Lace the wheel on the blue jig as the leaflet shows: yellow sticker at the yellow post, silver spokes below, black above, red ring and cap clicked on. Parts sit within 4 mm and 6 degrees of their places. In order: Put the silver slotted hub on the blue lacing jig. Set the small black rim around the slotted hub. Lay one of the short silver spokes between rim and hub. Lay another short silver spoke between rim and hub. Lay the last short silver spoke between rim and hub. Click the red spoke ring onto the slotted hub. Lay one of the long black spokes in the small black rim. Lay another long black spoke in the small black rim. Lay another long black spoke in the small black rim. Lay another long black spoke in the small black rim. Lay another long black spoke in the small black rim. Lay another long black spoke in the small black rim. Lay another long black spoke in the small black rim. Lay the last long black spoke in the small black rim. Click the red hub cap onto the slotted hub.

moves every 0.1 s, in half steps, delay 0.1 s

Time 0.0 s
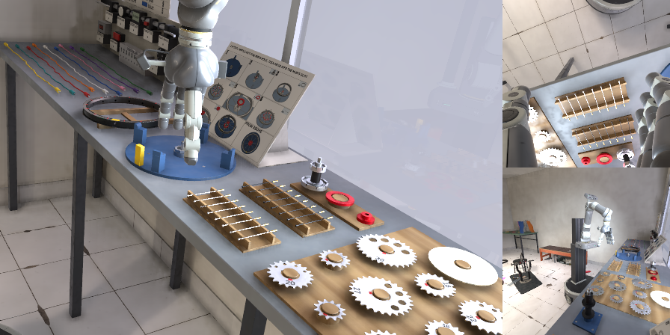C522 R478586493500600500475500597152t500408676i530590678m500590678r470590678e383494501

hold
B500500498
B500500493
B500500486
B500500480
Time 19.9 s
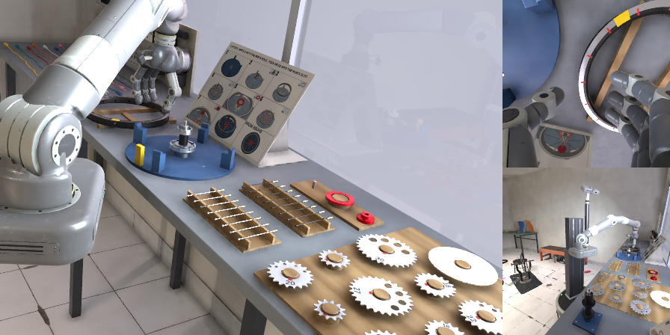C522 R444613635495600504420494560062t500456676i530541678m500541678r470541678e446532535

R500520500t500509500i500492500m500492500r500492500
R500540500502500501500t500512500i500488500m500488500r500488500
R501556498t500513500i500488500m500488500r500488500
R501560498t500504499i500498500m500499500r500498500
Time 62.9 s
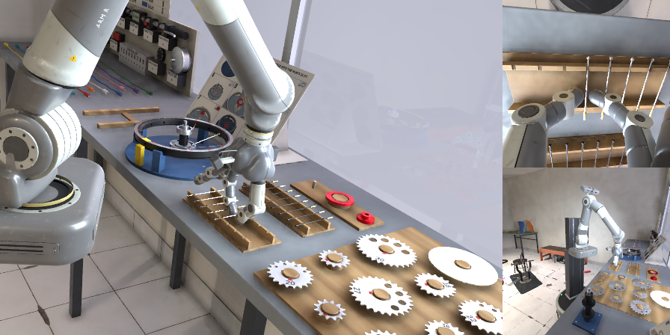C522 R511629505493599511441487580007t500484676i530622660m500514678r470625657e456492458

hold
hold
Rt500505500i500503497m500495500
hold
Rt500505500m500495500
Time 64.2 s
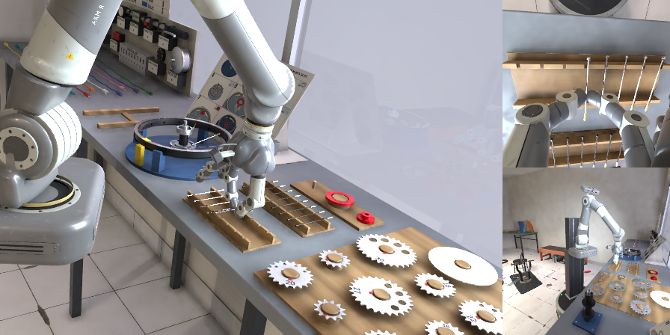C522 R510624505493599511444487582000t500488676i530616665m500510678r470616664e451491458

R470432570498560510500i500495503r500499500
R461448597500564511500i500494504r500501499
R456458605500564511500r500497501
R456466605502560510500
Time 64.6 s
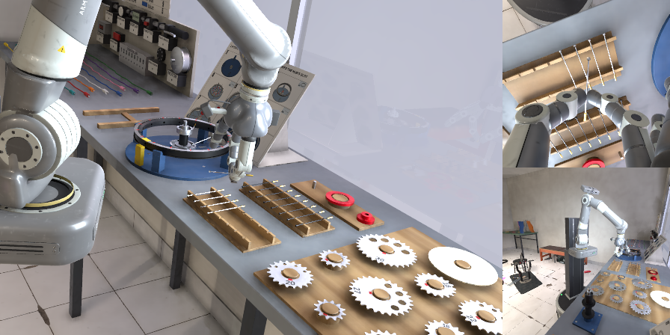C522 R505609519492599512483486598000t500488676i530609668m500510678r470612667e442488462

R456476605503558508500i500498501r500495503
R455484600505558509500r500497502
R456492599506556507500
R457498597506554507500
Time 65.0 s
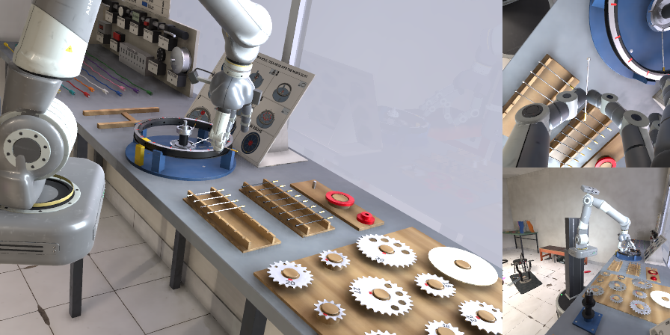C522 R495603542493598517529486595000t500488676i530605671m500510678r470607670e441488466

R457502597508554506500
R459504596508554506500
R458506593511552505500
R468520575518542510500
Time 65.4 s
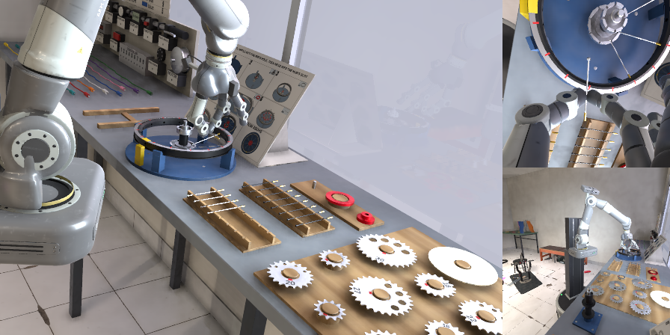C522 R486603563497597523566485574000t500488676i530605671m500510678r470606671e444490472

R483546541526528520500
R500554511526514520500
R508544497518506510500
R505528493
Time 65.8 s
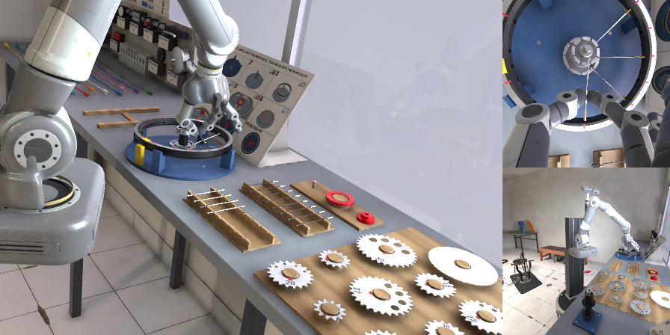C522 R481611574492592538583485554000t500488676i530605671m500510678r470605671e450492475

hold
hold
hold
hold
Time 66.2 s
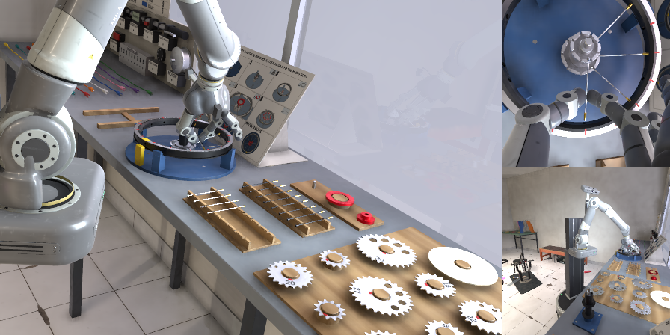C522 R482614574492591541583484553000t500488676i530605671m500510678r470605671e452493474

R502502496498498499500
R503504493496498498500
R503506493495498496500
R505508493492500494500
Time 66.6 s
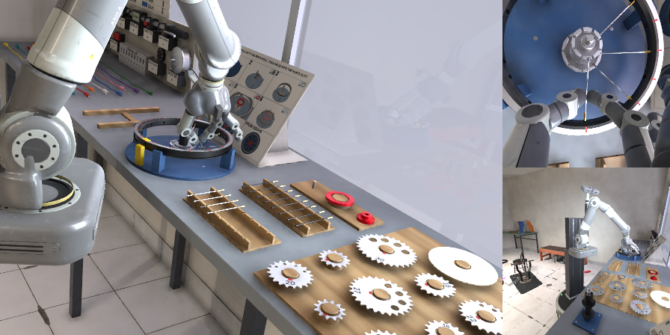C522 R482615573492592539583484554000t500488676i530605671m500510678r470605671e452493475

R502508494488500488500
R502508496484500482500
R497508501480502476500
R494510504479502472500
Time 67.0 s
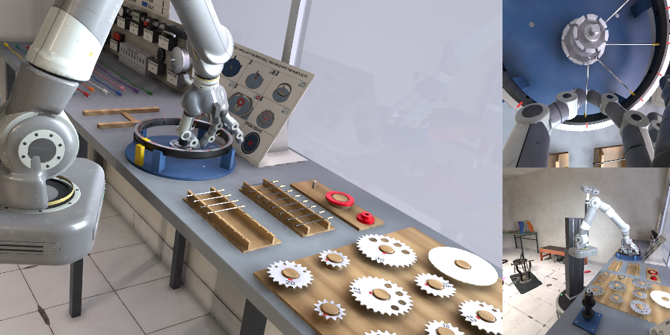C522 R483617571502596529581481556000t500488676i530605671m500510678r470605671e449493478

R493510506478502469500
R494510504479502467500
R496510505481500468500
R497510503480498470500
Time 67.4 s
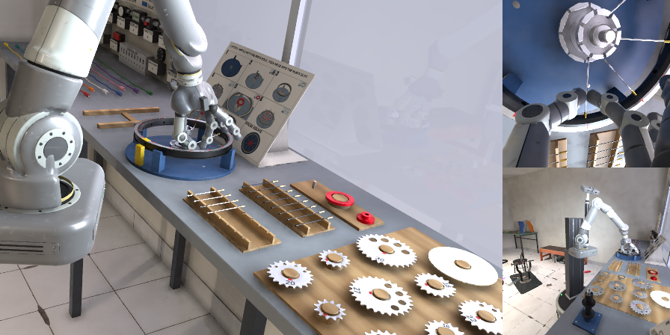C522 R482620572523596514577473558000t500488676i530605671m500510678r470605671e443493486

R497510501481498472500
R497508503483500478500
R497506501487500484500
R500504500489500489500
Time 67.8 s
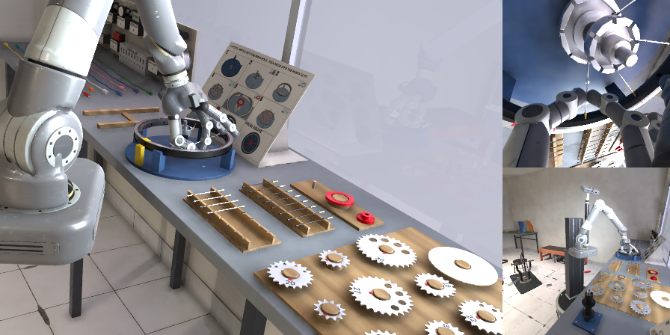C522 R482622572540592502571468563000t500488676i530605671m500510678r470605671e439496495

hold
R500502500497500497500
R500500500
hold
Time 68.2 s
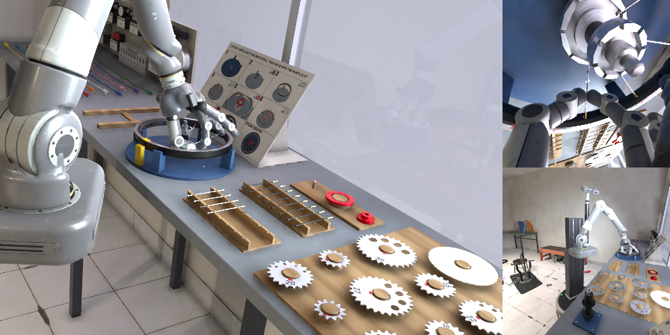C522 R482622572544590499569467564000t500488676i530605671m500510678r470605671e438497498

Rt500503499m500496499
Rt500501500m500499500
Rt500499500m500501500
Rt500498500m500502500
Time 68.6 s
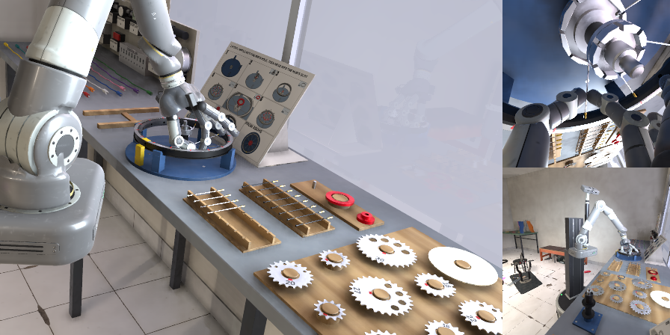C522 R482622572544590499569467564000t500488676i530605671m500510678r470605671e438497498

Rt500496500m500503500
Rt500497500
Ri500505497r500504497
Ri500512492r500512492
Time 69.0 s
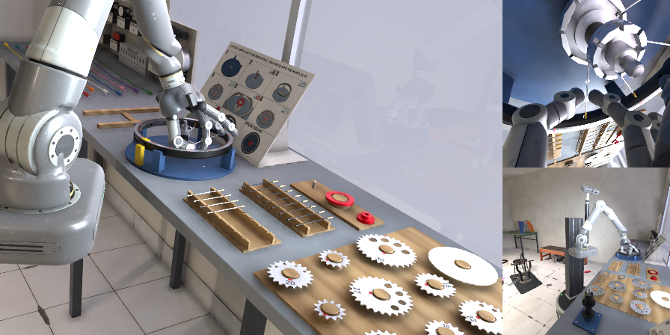C522 R482622572544590499569467564005t500485676i530605671m500513679r470606671e438497498

R500498500i500514490r500514491
R501482498499496502500i500512491r500513491
R501462498501490503500i500508493r500508494
R504436491502476505500i500505496r500504496
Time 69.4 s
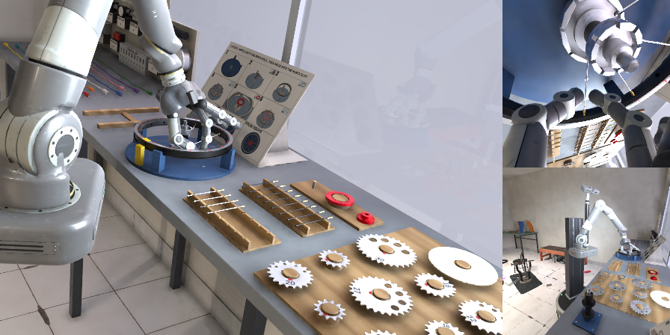C522 R482620572543590500568468566006t500485676i530620661m500514679r470621660e438496497

R505418483502460512500i500503497
R514432467502456512500i500502498r500503497
R522466448500460511500r500503497
R525484441498462510500r500503497
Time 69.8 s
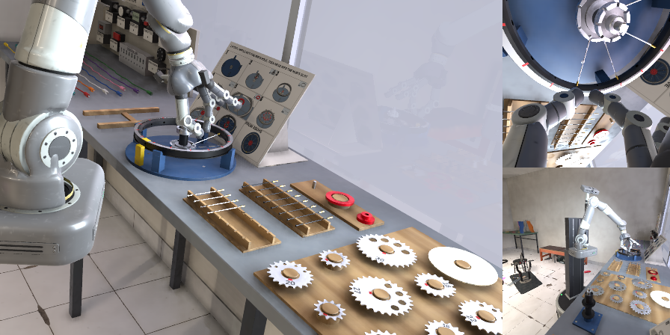C522 R484605567535593512549471582006t500485676i530624657m500514679r470620661e434490481

R527486437498462510500r500503497
R528490434498464510500r500503497
R531498433496466509500r500503497
R531502433496466509500
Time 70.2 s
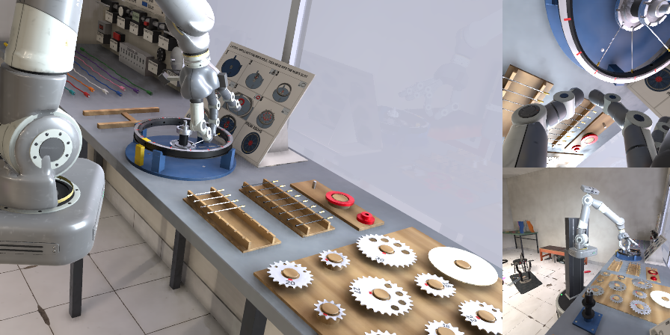C522 R489603553524595519525475593006t500485676i530624657m500514679r470619662e429487468

R530506430496464509500r500503497
R530510428495464507500r500503497
R530514428494462508500
R532516425492460508500r500505496
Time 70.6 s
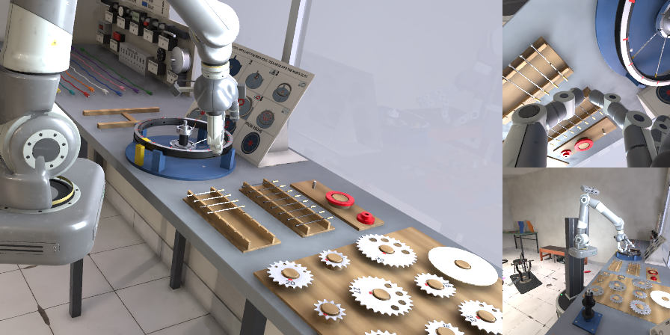C522 R496605538513597522500478598006t500485676i530624657m500514679r470616664e427486463

R534524419491456507500r500506495
R537532413490452509500r500505496
R537546418488446508500r500505496
R535560423487444505500r500505496
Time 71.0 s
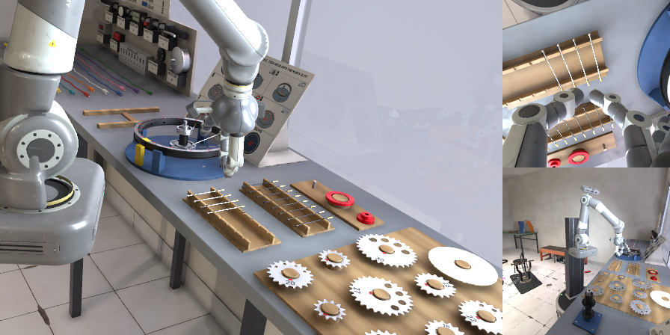C522 R503611519500598518467483593006t500485676i530624657m500514679r470619662e432487464

R522570448490454504500r500505496
R508572482492472503500
R500558500496486500500
R498536504r500502498
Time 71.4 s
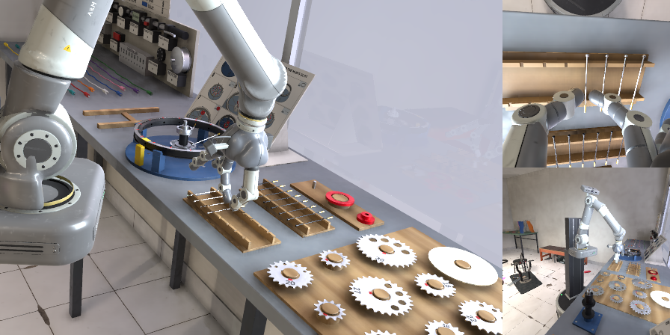C522 R507626510492599510442487580006t500485676i530624657m500514679r470623658e447490468

R498516499
hold
Rt500499500
hold
Rt500502500m500496500r500502498
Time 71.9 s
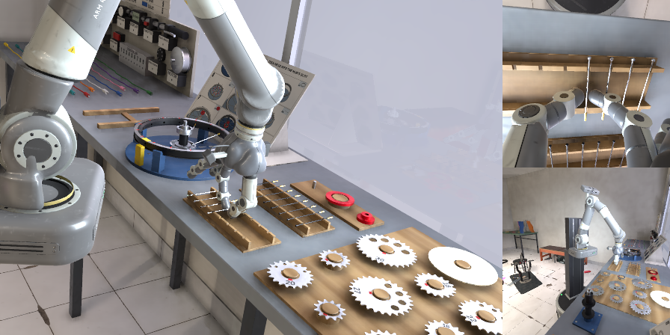C522 R506629511493599510441488580006t500485676i530624657m500514679r470623659e450491470

Rt500505500m500494499
Rm500494499
Rt500505500
Rt500502499i500499501m500496498r500502498
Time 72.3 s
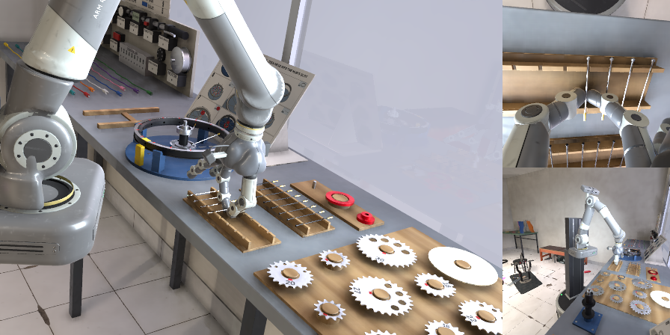C522 R506629511493599510441488580000t500488676i530624657m500510679r470622659e450491470

Rt500503498i500497503m500493497r500498501
Ri500495505r500496504
Rt500504498i500493506m500492497r500496504
Ri500492506r500497502
R500488500i500492506m500493498r500497502
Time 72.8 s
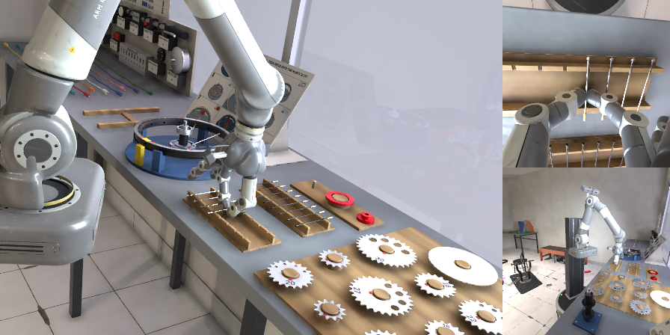C522 R506629511493599510441488580000t500488676i530620661m500509678r470617663e450491470

R500472500500502500500i500492506
R497446503499522502500i500492505
R494426508498550504500
R482430527498566506500i500496502m500493497r500504497
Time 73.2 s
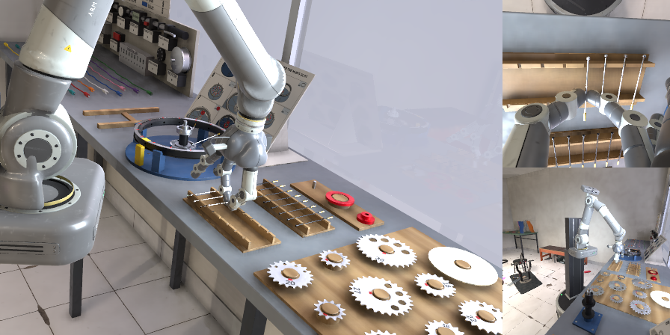C522 R506623511493599510447487584000t500488676i530610668m500509678r470610669e445490468

R468446549499574508500
R460458563501576509500
R456466568503574508500
R453470569503570508500
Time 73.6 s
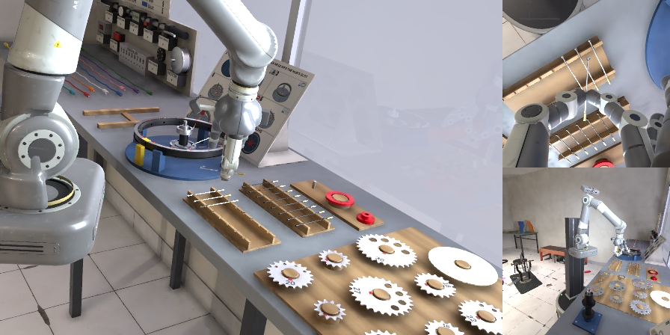C522 R500610521495599513499487599000t500488676i530606670m500509678r470611668e435487465

R456476568503566508500
R459482565504564506500
R460486563505564504500
R458490563507562503500
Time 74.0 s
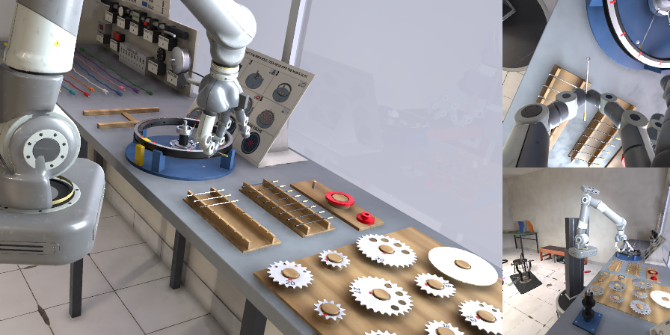C522 R491605536498599517549486586000t500488676i530606670m500509678r470611668e430487465

R459494561507558503500
R462496560506556502500
R464500559506554502500
R465502557506554501500
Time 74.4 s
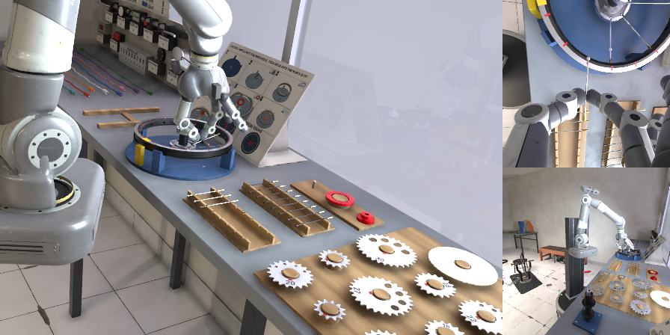C522 R482603549505598520582485555000t500488676i530606670m500509678r470611668e428487466

R466500555506552501500
R466500555508552501500
R466504555506552501500
R466504555507550499500
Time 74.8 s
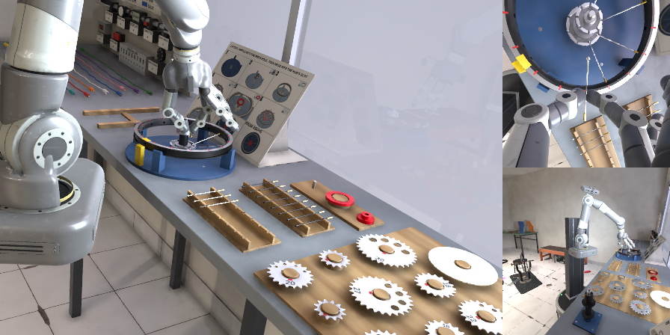C522 R475603562512597521597484517000t500488676i530606670m500509678r470611668e429487470

R471520542516542498500
R479542524532530496500
R487552505532518496500
R492542494518508499500
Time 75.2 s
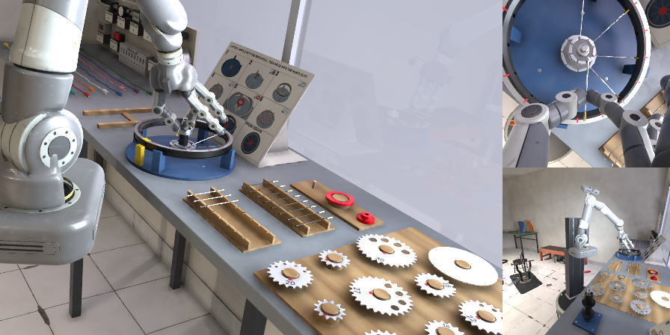C522 R469608572521594528597483484000t500488676i530606670m500509678r470611668e430488474

R497528492506502501500
hold
R501502498503500499500
hold
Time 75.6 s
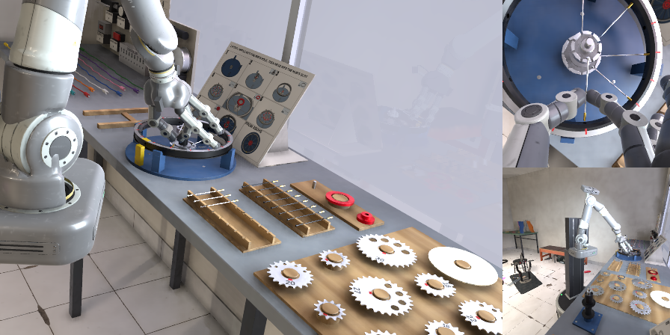C522 R468615571522591534596484479000t500488676i530606670m500509678r470611668e430488475

hold
R501500498
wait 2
R501500498
hold
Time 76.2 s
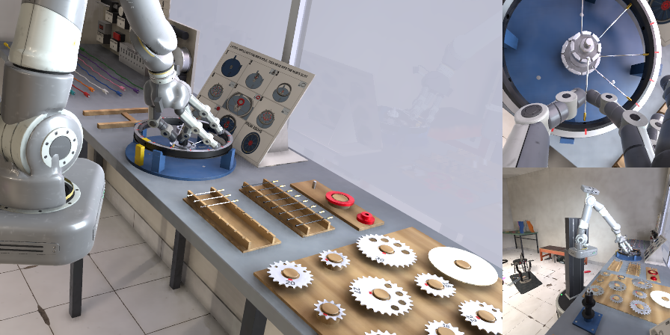C522 R468615571523591535596484479000t500488676i530606670m500509678r470611668e430488475

hold
hold
R499502497497498501500
R499504493496498500500
R499506491493500501500
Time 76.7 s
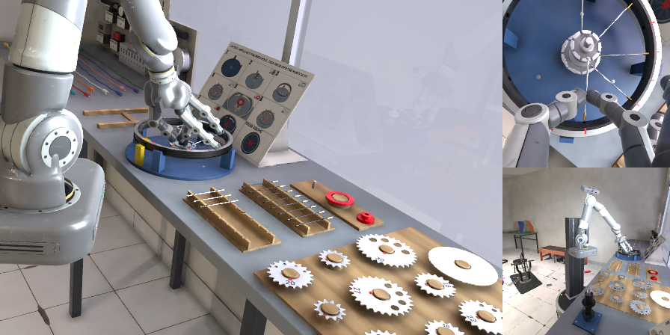C522 R468615570523591534597484479000t500488676i530606670m500509678r470611668e430488475

R499508493488500502500e500504515
R500508496482500501500
R498508499477502499500
R499510502471502496500
